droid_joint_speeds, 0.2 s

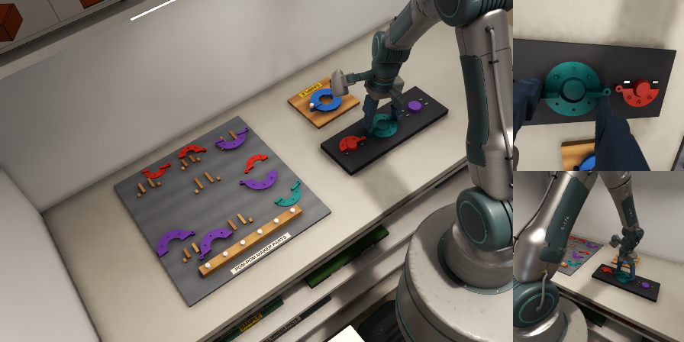R joints 21 29 117 16 35 -17, 484 -130 48, 4 16 -99, 30 94 16, 77. Torso joints 145. Base. Camera -142 602 1074, 54 -30 -78, -60 -79 -11

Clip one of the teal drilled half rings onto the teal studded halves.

[-0.01, 0.03, 0.00, 0.01, -0.02, 0.00, 0.20, 0.000, 0.000, 0.000, 0.00]
